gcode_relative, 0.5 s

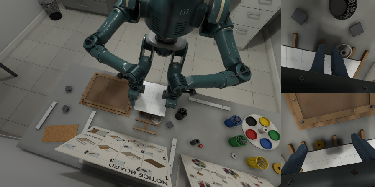R 473 -80 119, 0 -3 -100, -100 -1 0, 91. L 472 105 120, 0 4 -100, 100 1 0, 14. Base. Camera 776 26 775, -44 -11 -89, -26 96 1

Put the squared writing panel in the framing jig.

T1 G91 G1 X-4.2 Y-74.7 Z-0.7 A0.1 B0.3 C-0.5 S90.0
T2 G91 G1 X-3.8 Y-73.8 Z-0.7 A0.2 B0.0 C-0.4 S13.6
